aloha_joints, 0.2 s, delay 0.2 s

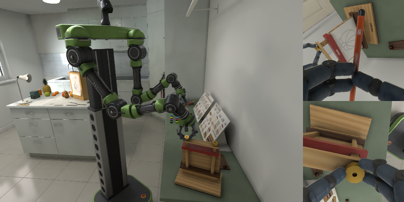R joints -20 31 78 22 -69 166, 650 59 1125, -7 20 -98, -80 -60 -7, 18, tips 0 -18 144, 12 16 146, -12 19 146. L joints 25 -8 137 0 -95 -99, 468 301 1193, 58 -43 -69, 10 88 -47, 0, tips 0 7 128, 12 -7 130, -12 -7 130. Torso joints 829. Base. Camera 1092 -660 1618, -67 67 -32, 72 70 -3
[0.432, -0.142, 2.397, 0.002, -1.661, -1.725, 0.00, 0.000, 0.007, 0.128, 0.012, -0.007, 0.130, -0.012, -0.007, 0.130, -0.349, 0.535, 1.356, 0.386, -1.199, 2.906, 0.15, 0.000, -0.018, 0.144, 0.012, 0.016, 0.146, -0.012, 0.019, 0.146, 0.829, 0.000, 0.000, 0.000]

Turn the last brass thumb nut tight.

[0.431, -0.142, 2.397, 0.002, -1.661, -1.725, 0.00, 0.000, -0.001, 0.125, 0.012, 0.011, 0.112, -0.012, 0.011, 0.112, -0.294, 0.596, 1.243, 0.733, -1.356, 2.333, 0.20, 0.000, -0.022, 0.144, 0.012, 0.019, 0.146, -0.012, 0.022, 0.146, 0.829, 0.000, 0.000, 0.000]
